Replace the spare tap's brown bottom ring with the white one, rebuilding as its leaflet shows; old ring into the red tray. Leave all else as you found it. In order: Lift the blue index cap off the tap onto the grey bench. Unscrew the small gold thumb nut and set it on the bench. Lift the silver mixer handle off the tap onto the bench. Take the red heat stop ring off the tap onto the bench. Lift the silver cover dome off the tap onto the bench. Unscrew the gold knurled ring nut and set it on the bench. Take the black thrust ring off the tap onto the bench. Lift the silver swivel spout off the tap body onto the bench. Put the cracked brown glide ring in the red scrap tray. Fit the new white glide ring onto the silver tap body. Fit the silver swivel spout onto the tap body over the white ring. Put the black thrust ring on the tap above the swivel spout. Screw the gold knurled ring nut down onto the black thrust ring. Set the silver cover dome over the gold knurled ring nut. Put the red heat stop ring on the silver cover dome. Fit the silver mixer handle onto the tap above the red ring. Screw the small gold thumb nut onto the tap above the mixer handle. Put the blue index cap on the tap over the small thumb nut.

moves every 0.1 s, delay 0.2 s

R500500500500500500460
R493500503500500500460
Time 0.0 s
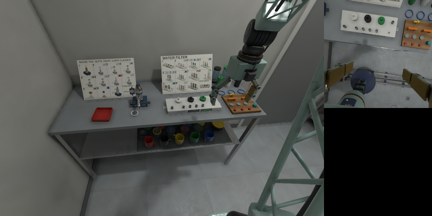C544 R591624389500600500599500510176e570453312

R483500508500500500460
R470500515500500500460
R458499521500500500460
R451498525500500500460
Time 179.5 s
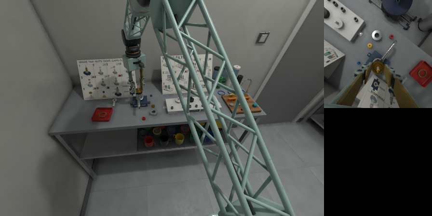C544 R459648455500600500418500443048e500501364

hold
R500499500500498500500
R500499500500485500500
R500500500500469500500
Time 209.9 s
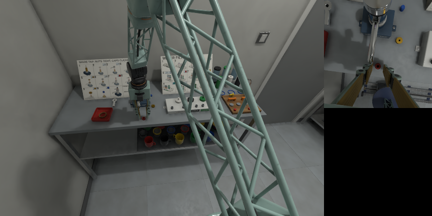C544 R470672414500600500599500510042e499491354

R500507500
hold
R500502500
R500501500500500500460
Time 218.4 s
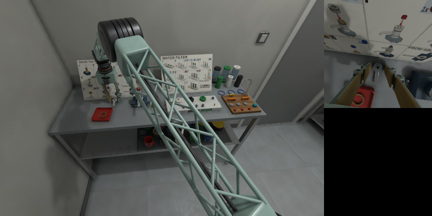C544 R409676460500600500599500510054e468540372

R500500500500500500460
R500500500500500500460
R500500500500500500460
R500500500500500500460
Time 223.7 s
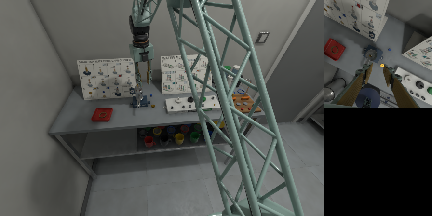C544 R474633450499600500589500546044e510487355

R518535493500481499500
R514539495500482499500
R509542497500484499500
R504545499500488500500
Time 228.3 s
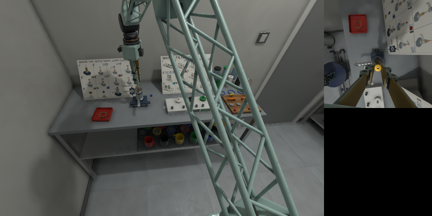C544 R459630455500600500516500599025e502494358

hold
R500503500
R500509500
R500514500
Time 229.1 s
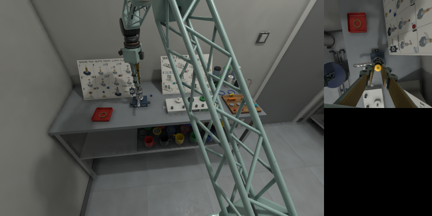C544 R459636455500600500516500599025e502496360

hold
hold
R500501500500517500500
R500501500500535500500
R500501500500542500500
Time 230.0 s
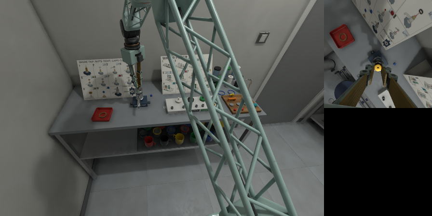C544 R459636455500600500566500576025e502496360

R500501500500542500500
R500501500500542500500
R500501500500543500500
R500501500500542500500
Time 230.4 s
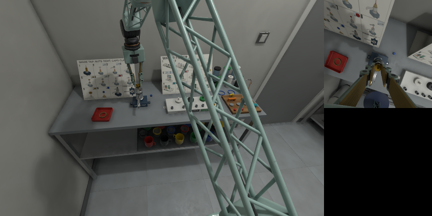C544 R459637455500600500597500523025e502496360

R500501500500542500500
R500501500500542500500
R500501500500543500500
R500501500500542500500
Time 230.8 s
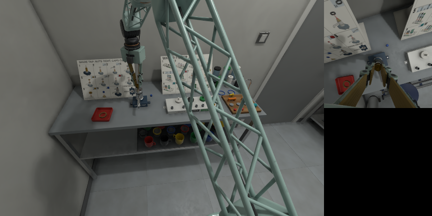C544 R459637455500600500593500462025e502496360

R500501500500542500500
R500501500500542500500
R500501500500542500500
R500501500500543500500
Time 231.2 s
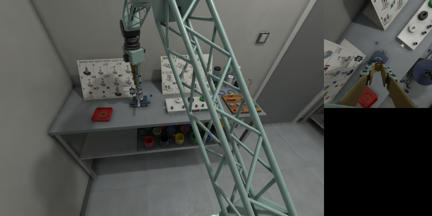C544 R459637455500600500553500415025e502496360

R500501500500543500500
R500501500500542500500
R500501500500542500500
R500501500500542501500
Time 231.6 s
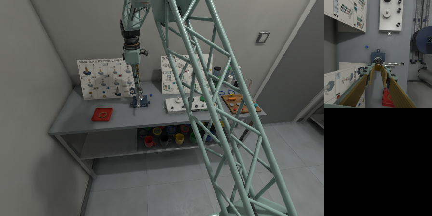C544 R459637455500600500493500400025e502496360

R500501500500542501500
R500501500500542500500
R500501500499530500500
R500501500500513500500
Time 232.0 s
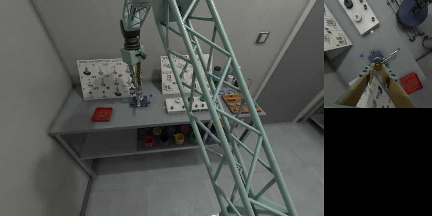C544 R459637455500600501437500423025e502496360

hold
R500501500500500500500
R500501500499500500510
hold
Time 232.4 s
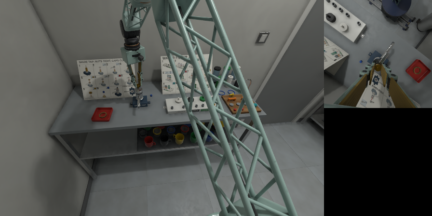C544 R459637455500600501418500443025e502496360

hold
hold
R500500500500499500500
R500500500500488500500
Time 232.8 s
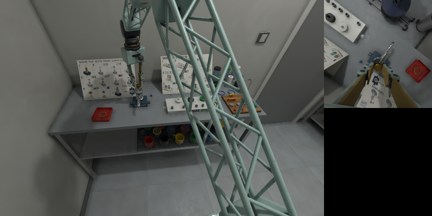C544 R459637455500600500418500443035e502496360

R500500500500472500500
R500499500500461500500
R500500500500459500500
R500500500500459500500
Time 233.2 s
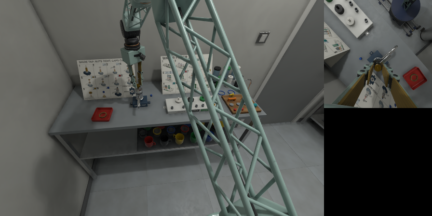C544 R459637455500600500436500423035e502496360

R500500500500459500500
R500500500500459500500
R500500500500459500500
R500500500500459500500
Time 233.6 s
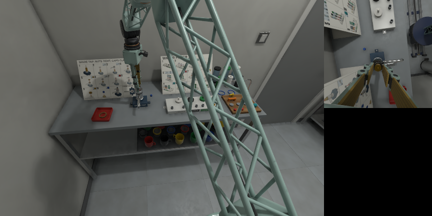C544 R459637455500600500491500400035e502496360

R500500500500459500500
R500500500500459500500
R500500500500459500500
R500500500500459500500
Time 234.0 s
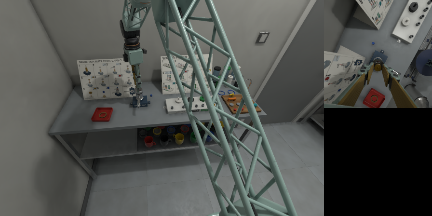C544 R459637455500600500549500413035e502496360

R500500500500459500500
R500500500500459500500
R500500500500459500500
R500499500500459500500
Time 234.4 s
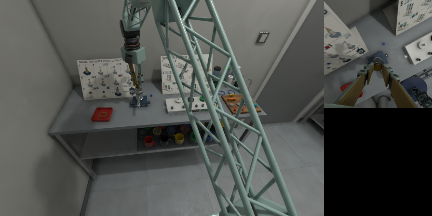C544 R459637455500600500590500456035e502496360

R500500500500459500500
R500500500500459500500
R500500500500459500500
R500500500500459500500
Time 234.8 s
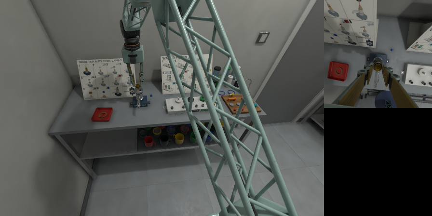C544 R459637455500600500599500515035e502496360

R500500500500459500500
R500500501500459500500
R500500500500459500500
R500500500500459500500
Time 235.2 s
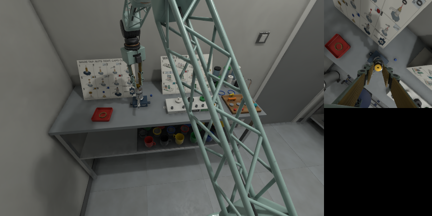C544 R459637455500600500573500569035e502496360

R500500500500459500500
R500500500500459500500
R500500500500459500500
R500500500500459500500
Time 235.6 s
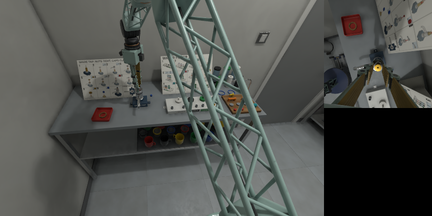C544 R459637455500600500521500598035e502496360

R500500500500459500500
R500500500500459500500
R500500500500459500500
R500500500500459500500
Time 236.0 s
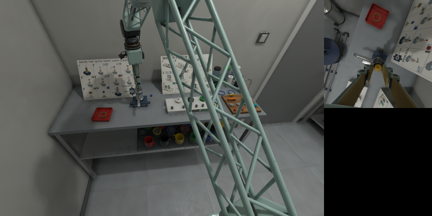C544 R460637455500600500461500592035e502496360

R500500500500459500500
R500499500500459500500
R500500500500460500500
R500500500500459500500
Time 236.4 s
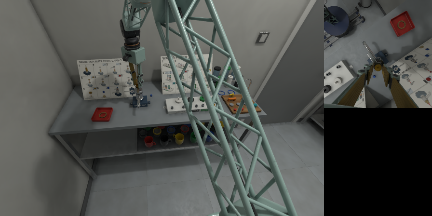C544 R459637455500600500416500554035e502496360

R500500500500459500500
R500500500500459500500
R500500500500470500500
R500500500500486500500
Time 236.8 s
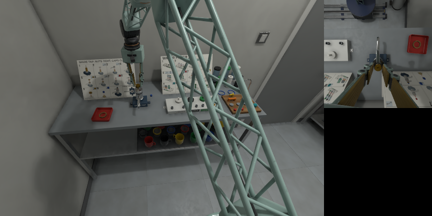C544 R459637455500600500400500497035e502496360

hold
R500500500500500500465
hold
hold
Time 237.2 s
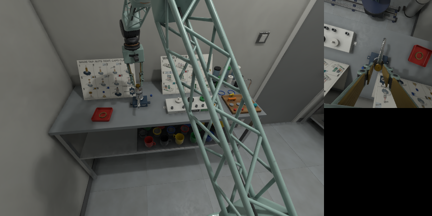C544 R459636455500600500403500477035e502496360

hold
hold
hold
hold
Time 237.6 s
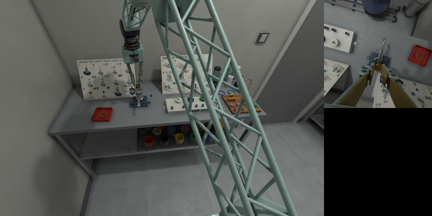C544 R459637455500600500403500477026e502496360

hold
R500500500500517500500
R500500500500534500500
R500500500500541500500
R500500500500541500500
R500500500500541500500
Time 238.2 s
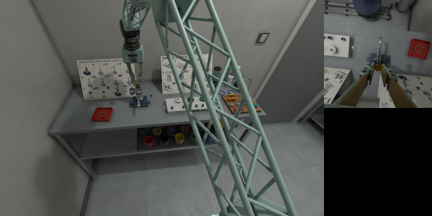C544 R459637455500600500400500500025e502496360

R500500500500541500500
R500500500501541500500
R500500500500541500500
R500500500500541500500
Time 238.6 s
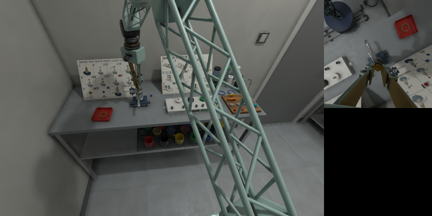C544 R459637455500600500418500557025e502496360

R500500500500541501500
R500500500500541500500
R500500500500541500500
R500500500500541500500
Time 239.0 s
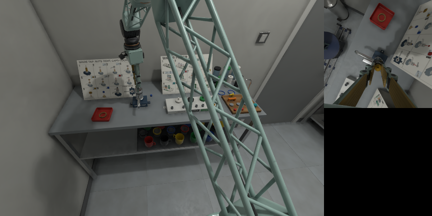C544 R459637455500600500465500594025e502496360

R500500500500541500500
R500500500500541500500
R500500500500541500500
R500500500500541500500
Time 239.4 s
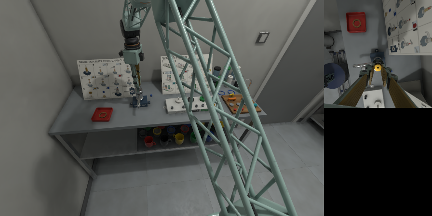C544 R459637455500600500524500597025e502496360

R500500500500540500500
R500500500500541500500
R500500500500541500500
R500500500500541500500
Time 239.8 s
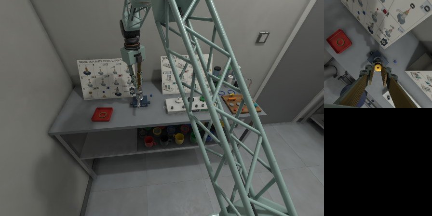C544 R459637455500600500575500566025e502496360

R500500500500541500500
R500500500500541500500
R500500500500541500500
R500500500500541500500
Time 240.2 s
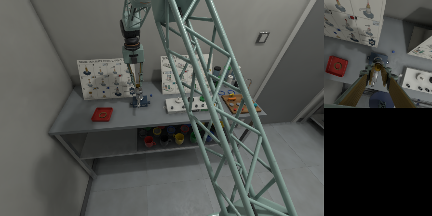C544 R459637455500600500599500512025e502496360

R500500500500541500500
R500500500500541500500
R500500500500541500500
R500500500500541500500
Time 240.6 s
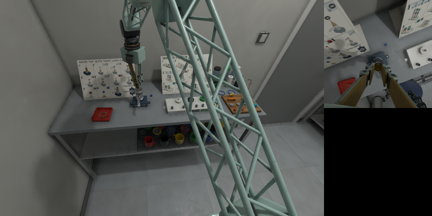C544 R459637455500600500589500454025e502496360

R500500500500541500500
R500500500500541500500
R500500500500541500500
R500500500500541500500
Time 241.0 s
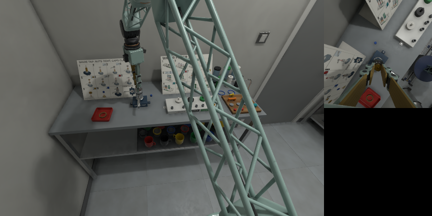C544 R459637455500600500546500411025e502496360

R500500500500541500500
R500500500500541500500
R500500500500541500500
R500500500500541500500
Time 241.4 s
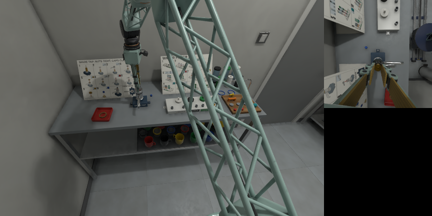C544 R459637455500600500488500401025e502496360

R500500500500541500500
R500500500500539500500
R500500500500526500500
hold
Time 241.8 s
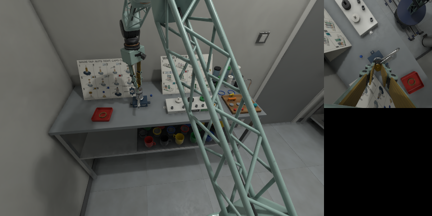C544 R459637455500600500434500425025e502496360

hold
R500500500500500500500
R500500500500500500510
R500500500500500500509
